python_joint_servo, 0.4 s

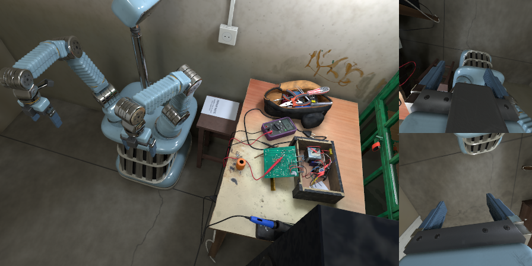R joints -62 11 -48 75 -12 103 11, 425 -203 892, 0 0 -100, 0 100 0, 94. L joints -24 7 -2 77 -19 102 19, 425 203 881, 0 0 -100, 0 -100 0, 94. Torso joints 239. Camera 864 540 1729, -56 -14 -82, -29 96 4
right.servo_j([-1.074, 0.191, -0.841, 1.303, -0.203, 1.790, 0.200])
right.gripper.move(0.094)
left.servo_j([-0.420, 0.127, -0.043, 1.351, -0.326, 1.786, 0.327])
left.gripper.move(0.094)
torso.move(0.239)

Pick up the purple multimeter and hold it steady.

right.servo_j([-1.074, 0.191, -0.841, 1.300, -0.203, 1.792, 0.200])
left.servo_j([-0.407, 0.129, -0.054, 1.341, -0.323, 1.791, 0.333])
